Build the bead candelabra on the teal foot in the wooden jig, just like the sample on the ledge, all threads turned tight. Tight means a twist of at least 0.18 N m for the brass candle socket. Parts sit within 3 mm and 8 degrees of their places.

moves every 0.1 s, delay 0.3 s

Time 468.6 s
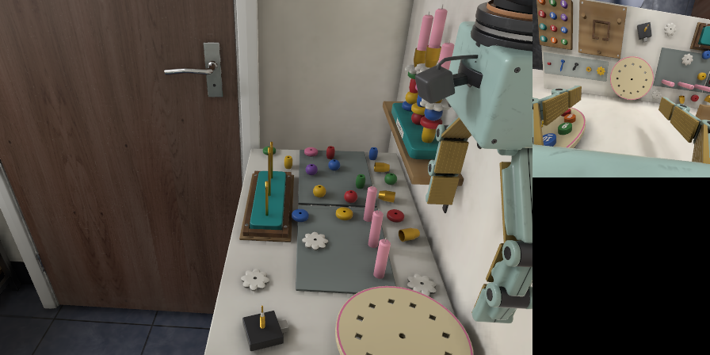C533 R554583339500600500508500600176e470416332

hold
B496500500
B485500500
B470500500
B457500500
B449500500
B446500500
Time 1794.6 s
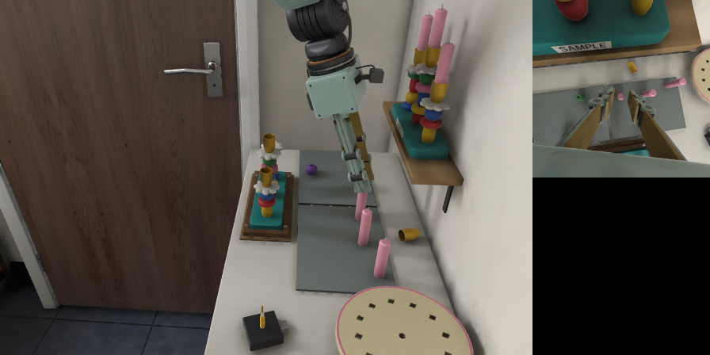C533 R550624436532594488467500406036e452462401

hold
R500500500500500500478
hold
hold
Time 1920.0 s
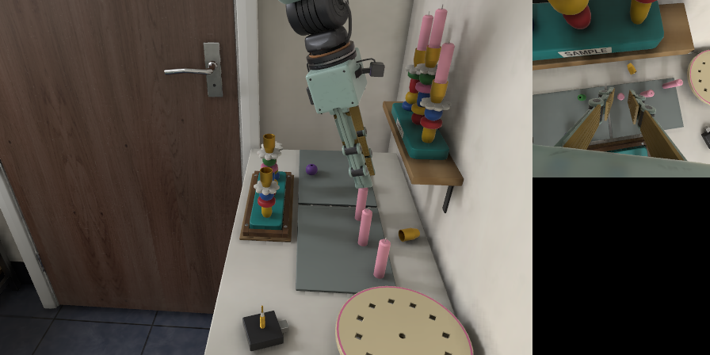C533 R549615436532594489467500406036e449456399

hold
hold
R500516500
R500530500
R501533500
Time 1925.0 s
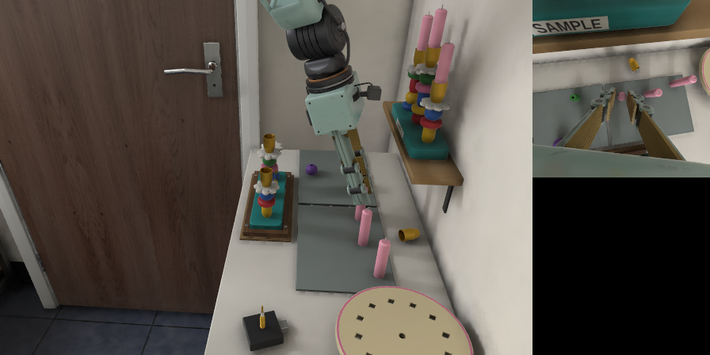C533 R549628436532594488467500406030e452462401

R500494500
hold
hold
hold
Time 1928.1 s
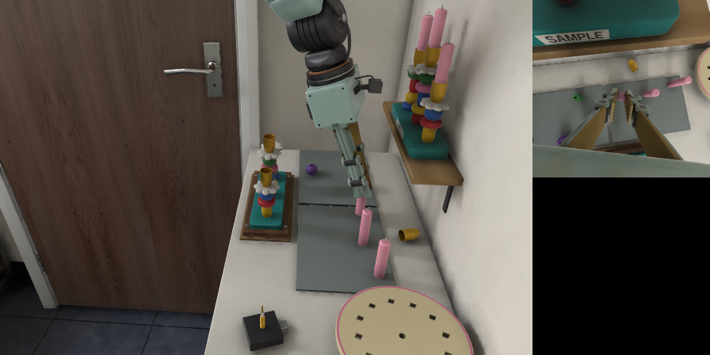C533 R549624436532594489467500406019e451461400

R500506501
hold
hold
hold
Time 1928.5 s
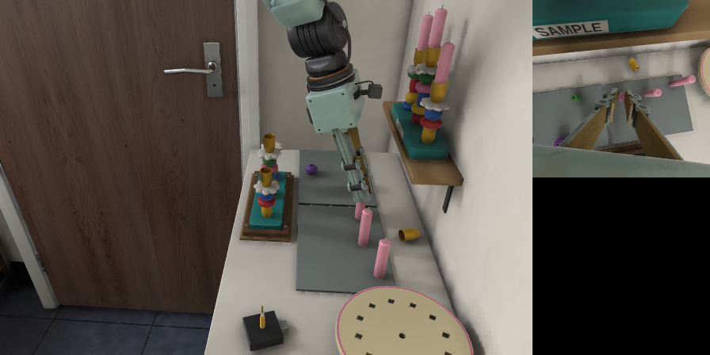C533 R550628436532594489467500406019e453464401

R500501499500500500511
hold
R500500500
hold
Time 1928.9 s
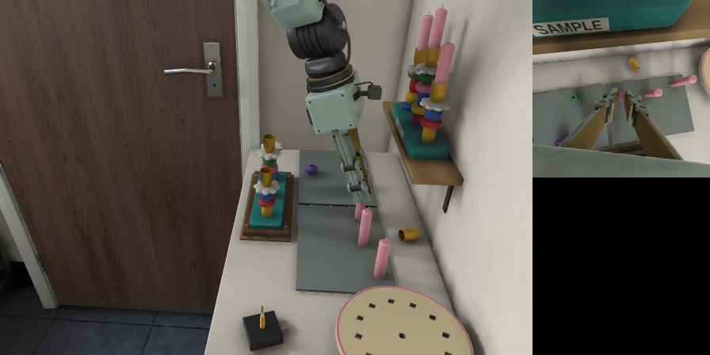C533 R550628436532594489467500406019e453464401

hold
hold
hold
R500483500
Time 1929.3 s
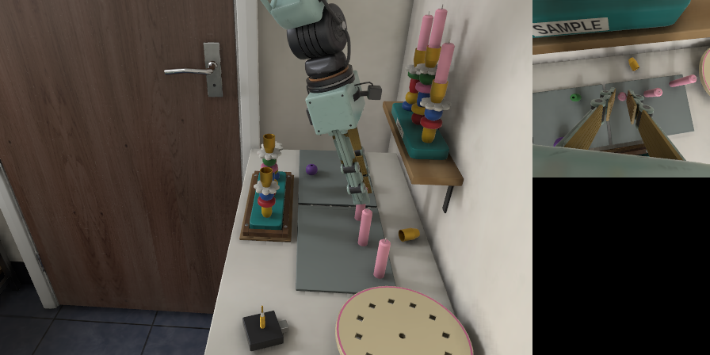C533 R550628436532594489467500406030e453464401

R500468500500500500506
R499467500
R500481500
R500494500
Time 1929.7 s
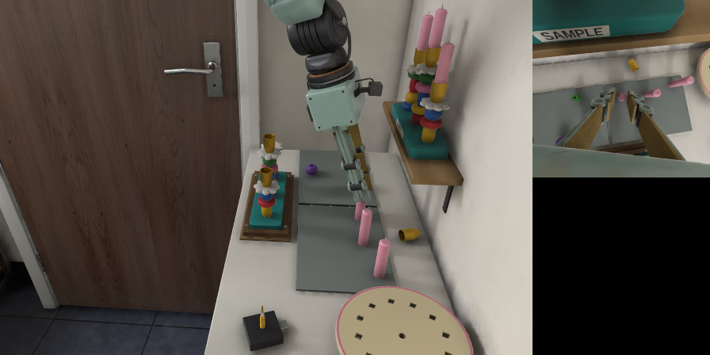C533 R549621436532594489467500406030e450459400

R500497500
hold
hold
hold
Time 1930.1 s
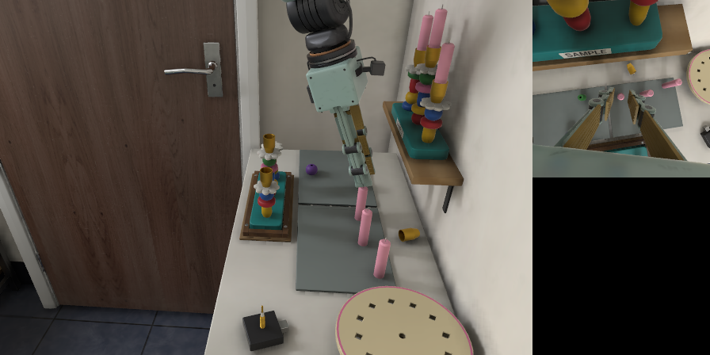C533 R549616436532594489467500406036e449456399

hold
R500515499
R500529499
R501533500
R500523500
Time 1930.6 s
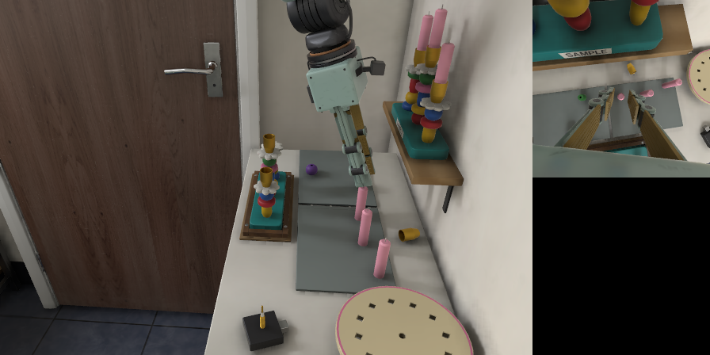C533 R549620436532594489467500406036e450458399

R500510500
hold
hold
R500500500500500500478
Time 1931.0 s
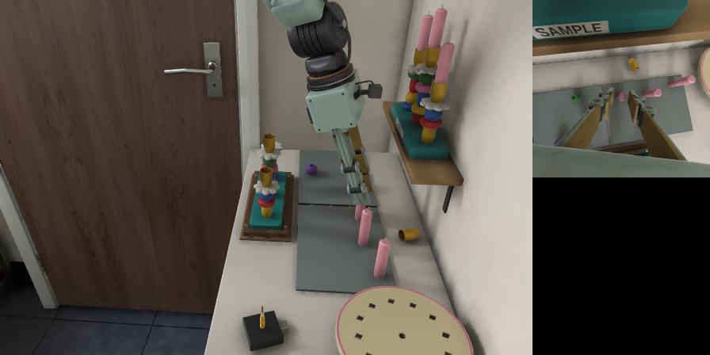C533 R550628436532594488467500406036e453464401

hold
hold
hold
hold
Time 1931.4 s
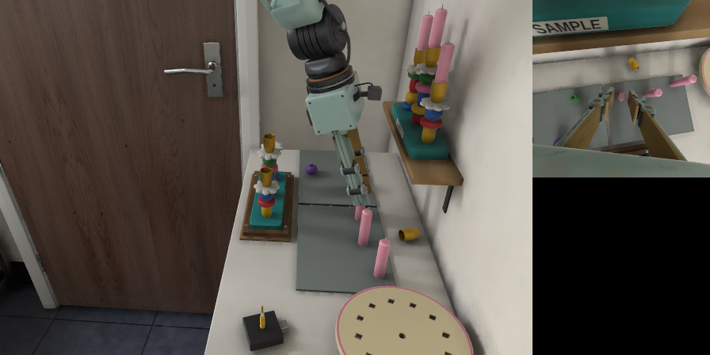C533 R550628436532594489467500406034e453464401

hold
hold
R500500500500500500493
R500500500500500500504
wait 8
R500491500
R500484500
R499490500
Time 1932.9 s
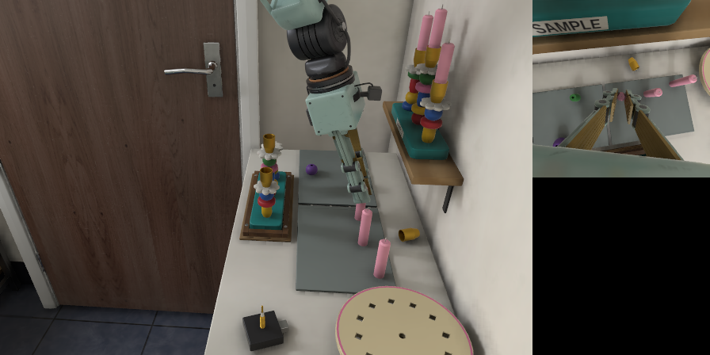C533 R550628436532594489467500406018e453464401

R500504500
R501512500
R501510500
R500506501
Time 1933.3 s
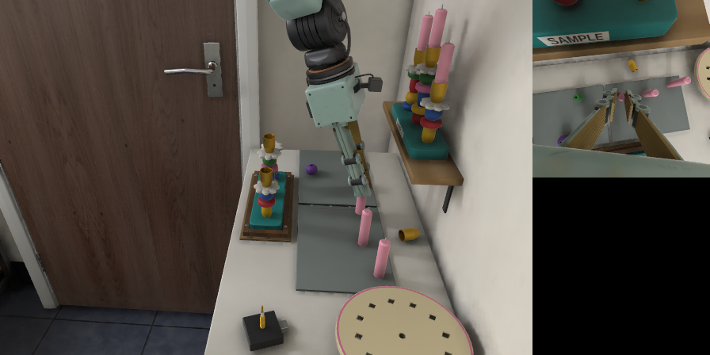C533 R549624436532594489466500406018e452462401

hold
hold
hold
R500501499500500500511
